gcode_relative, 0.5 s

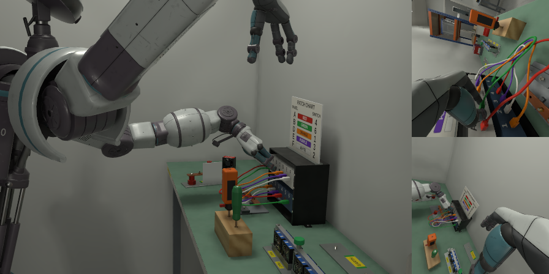R 500 -334 1457, 0 0 -100, 100 0 0, 119, tips 21 -14 152, 30 130 154, 6 130 155. L 903 -75 1045, 53 -46 -71, 56 82 -11, 2, tips 23 -43 152, 24 -77 155, 9 -55 79. Base. Camera -441 -1000 1470, 72 67 -19, 69 -73 2

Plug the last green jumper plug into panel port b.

T2 G91 G1 X-3.6 Y4.0 Z-2.4 A1.4 B-4.7 C-2.0 S6.6
T2 M100 (thumb) 0.0 1.5 0.2
T2 M100 (index) 0.0 1.4 0.3
